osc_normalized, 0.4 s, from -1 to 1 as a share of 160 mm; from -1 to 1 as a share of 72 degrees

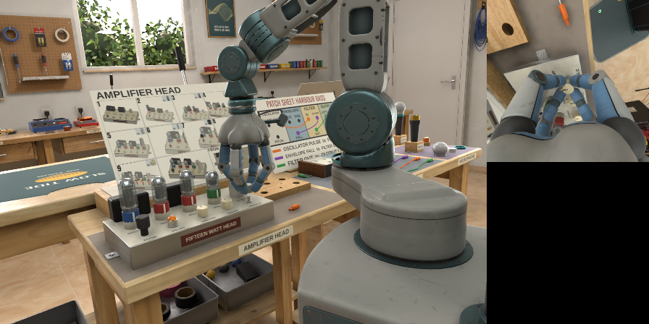R 411 -90 87, 0 0 -100, -22 98 0, 17, tips 0 -17 157, 17 0 157, 0 19 156, -19 0 157. Base. Camera -31 525 306, 57 -79 -22, -82 -58 -7

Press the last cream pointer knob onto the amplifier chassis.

[-0.008, -0.017, -0.046, 0.000, 0.000, 0.042, 0.97, 0.000, 0.000, 0.000, 0.000, 0.000, 0.000, 0.000, 0.000, 0.000, 0.000, 0.000, 0.000, 0.000, 0.000, 0.000]
